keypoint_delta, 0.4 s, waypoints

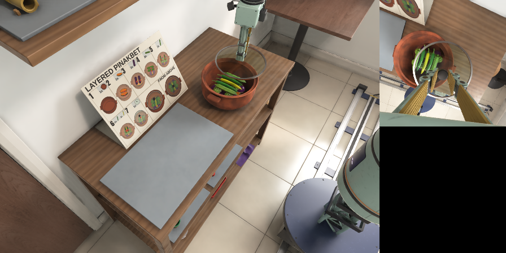R 222 736 926, 0 100 1, 39 -1 92, 34. Camera 1703, 0 81 59, 100 1 0

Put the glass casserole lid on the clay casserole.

R453503440505500508495501486
